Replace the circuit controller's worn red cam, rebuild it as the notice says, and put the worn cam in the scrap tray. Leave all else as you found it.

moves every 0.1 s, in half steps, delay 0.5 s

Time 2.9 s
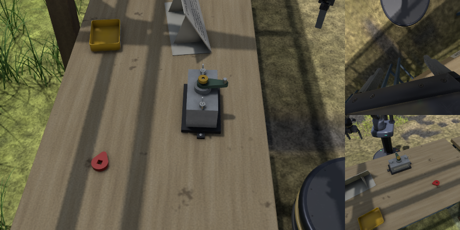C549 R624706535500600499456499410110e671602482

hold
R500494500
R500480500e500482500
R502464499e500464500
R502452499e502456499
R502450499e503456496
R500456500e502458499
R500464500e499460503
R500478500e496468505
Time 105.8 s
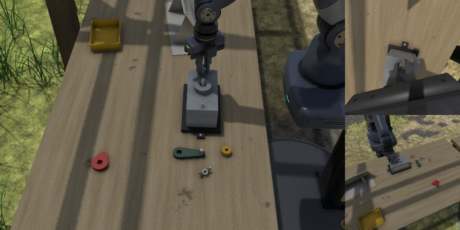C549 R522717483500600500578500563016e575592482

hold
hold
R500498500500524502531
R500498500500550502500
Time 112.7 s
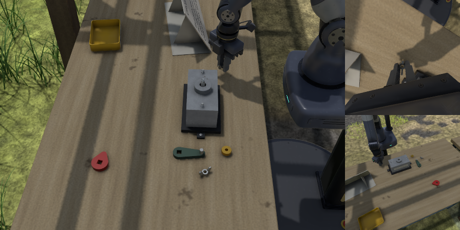C549 R542737504500600500553500415016e568597496

hold
hold
R500502500500500500520
R500496500
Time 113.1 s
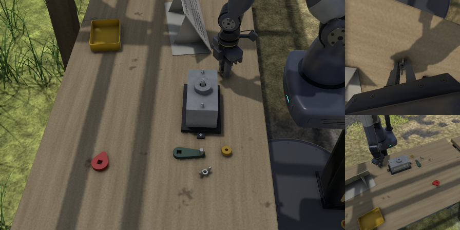C549 R542740505500600500549500413016e564600498

R502480500
R502460498
R497440490500504500500
R490426479500508500532
R478426460500516500500
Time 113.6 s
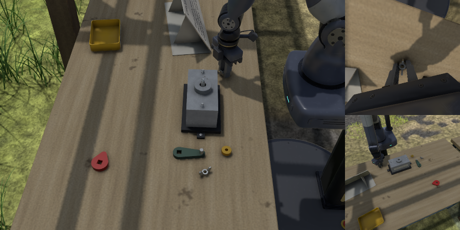C549 R542740505500600500549500413030e564600498

R467430439500526500500
R460436422500532500500
R455440414498536500500
R450444411498538500500
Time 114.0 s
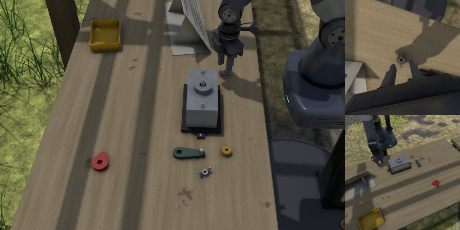C549 R541728502500600500546500411044e575593493

R450448411498538500500
R455460416498536502500
R460472424498532502500
R472502449498522500500
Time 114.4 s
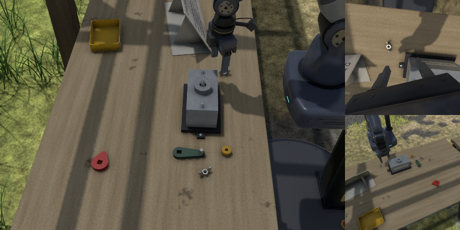C549 R532714487500600501525500403068e584588484

R488530477498510500500
R495550492498504500500
R500556500
R502544502
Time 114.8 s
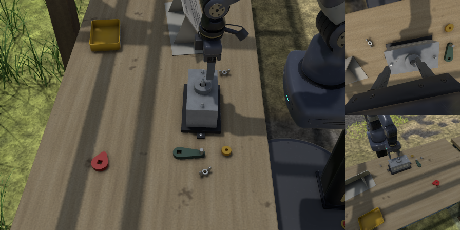C549 R522705468500600501498501400068e584588477

R502524502
R502510502
hold
hold
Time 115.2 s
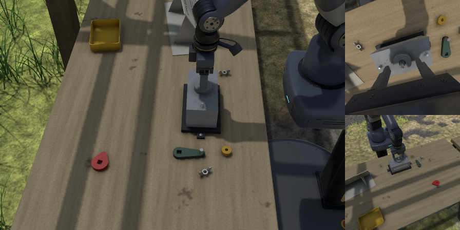C549 R521714465500600500493500400068e576592475

hold
R500498500500500500460
R500498500500500500460
R500500502500500500460
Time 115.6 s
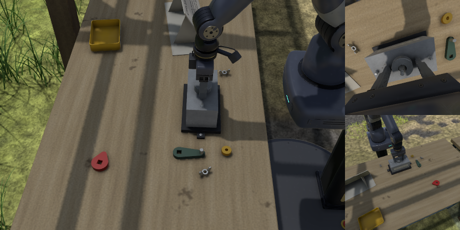C549 R521718465500600500493500400068e573593474

R502500502
hold
R502498500500500500460
R500498502500500500460
R500498502500500500490
R500498502500500500490
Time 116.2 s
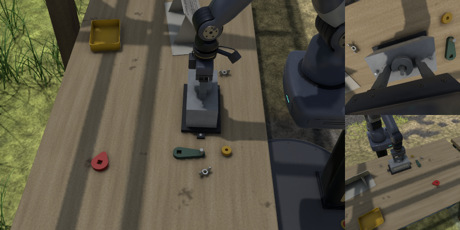C549 R521718465500600500493500400062e573593474

R500498500500500500490
R500488500
R500470502
R502448502
